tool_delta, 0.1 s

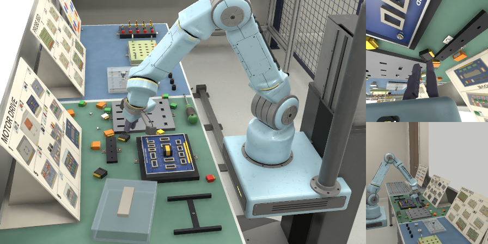R -139 794 1188, -26 94 22, -63 0 -78, 13. Base. Camera 852, 2 54 84, 100 -4 0

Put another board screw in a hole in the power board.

R480505506494512481504
